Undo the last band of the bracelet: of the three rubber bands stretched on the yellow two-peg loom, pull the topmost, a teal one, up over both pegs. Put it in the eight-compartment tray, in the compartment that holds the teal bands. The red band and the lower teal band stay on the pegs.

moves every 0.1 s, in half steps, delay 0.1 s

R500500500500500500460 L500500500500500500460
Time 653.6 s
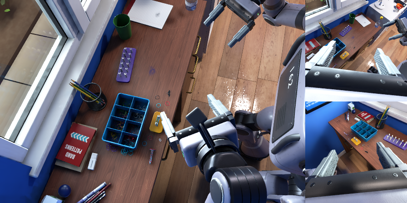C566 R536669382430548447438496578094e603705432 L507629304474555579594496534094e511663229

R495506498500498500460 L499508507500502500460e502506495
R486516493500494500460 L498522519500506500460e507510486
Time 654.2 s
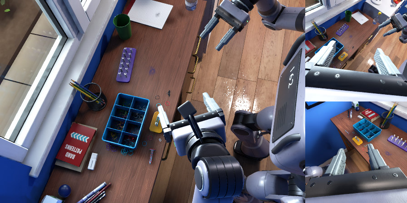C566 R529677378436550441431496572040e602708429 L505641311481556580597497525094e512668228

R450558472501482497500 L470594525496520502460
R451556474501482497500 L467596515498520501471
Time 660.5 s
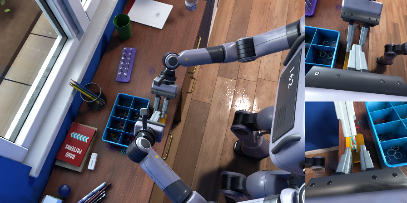C566 R485738341475555420404499530022e571712396 L486728338523563574596500470000e525705249

hold
hold
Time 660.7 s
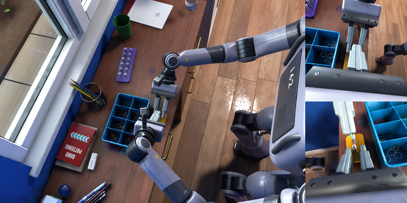C566 R485738341475555420404499530022e571712396 L486727338523563575596500471000e524705248

R503506503 L485500491
R503496507 L469496481
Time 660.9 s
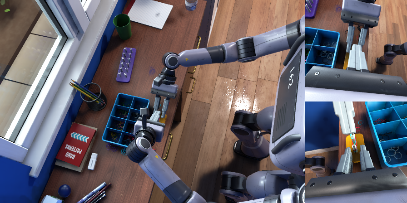C566 R485738341475555420404499530022e571712396 L486727338523562575596500470000e524705248

R506478519 L448492464498498501500
R510460531500500500528 L432492452
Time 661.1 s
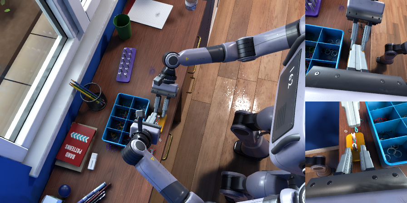C566 R486738342476556421404500530022e571712396 L482726335523562575596500470000e523704248

R514454546 L422496445498498501500
R517452556 L423504447
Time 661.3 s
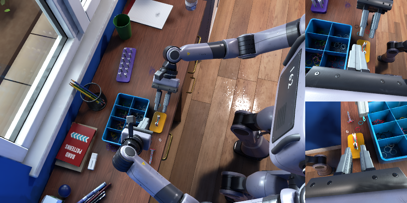C566 R487733346475556421405500530022e572712399 L474725330522563574596500471000e521701248

R518450560500498500500 L433508454498498501500
R516450554 L445508461496498502500
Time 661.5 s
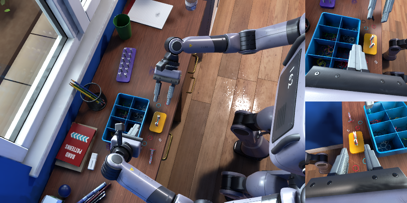C566 R489727353475556421405500530050e573711404 L466726324522563574596500472000e518696249

R511462539 L463508473
R508476523 L478506486
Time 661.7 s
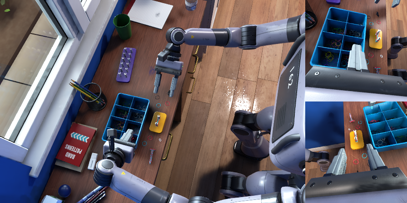C566 R491722358475556421404500529050e574710408 L460727320521564574596500472000e515693251

R503488512 L490504493
hold
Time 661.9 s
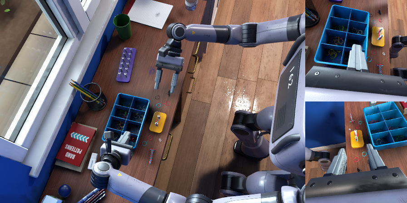C566 R491720360476556421404500529050e575709410 L459727319522564574596500472000e514691253

hold
hold
hold
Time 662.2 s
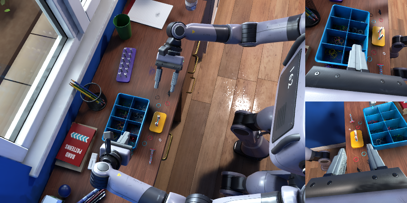C566 R491720361476556421404500529050e575709410 L458727319521564574596500472000e514690253

L501512502
L501526502
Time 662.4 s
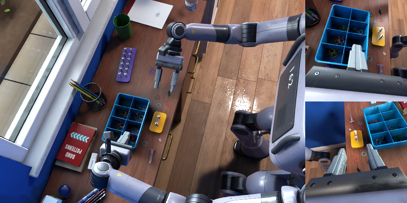C566 R491720361476556421404500529050e574709410 L458728319521564574596500472000e514690253

L502536504
L502540504
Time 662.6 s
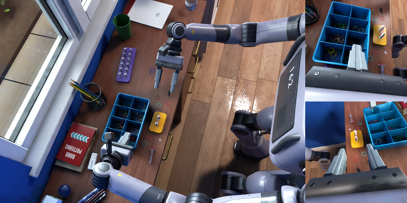C566 R491720361476556421404500529050e574709410 L459731319521564574596500472000e514691253

L502532504
L500520500
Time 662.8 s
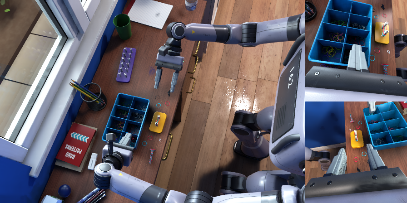C566 R491720360476556421404500529050e574709410 L459735320521564574596500472000e514692255

L500508500
hold
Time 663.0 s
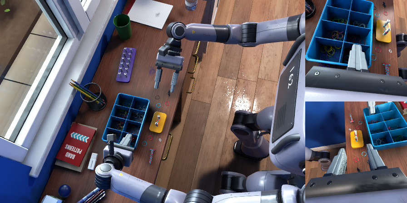C566 R491720360476556421404500529050e574709410 L459737320521564574596500472000e514692256

hold
hold
L500502500500500500521
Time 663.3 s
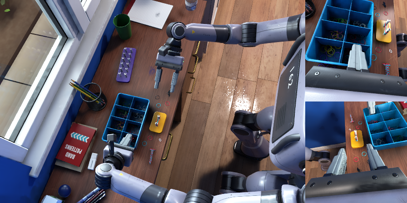C566 R491720360476556421404500529050e574709410 L459737320521564574596500472000e514692256

hold
hold
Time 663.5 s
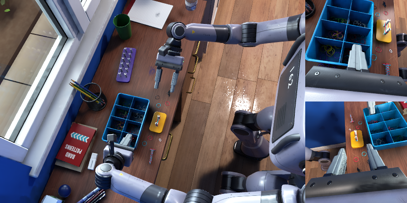C566 R491720360476556421404500529050e574709410 L459737320521564574596500472000e514692256

hold
hold
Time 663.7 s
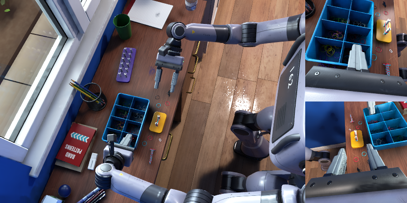C566 R491720360476556421404500529050e574709410 L459737320521564574596500472004e514692256

hold
L499492498
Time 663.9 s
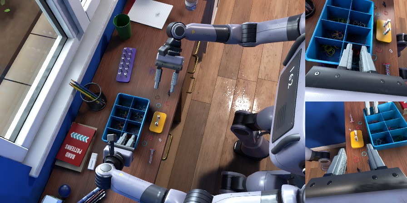C566 R491720360476556421404500529050e574709410 L459737320521564574596500472021e514692256

L498480495
L495462489502500499500
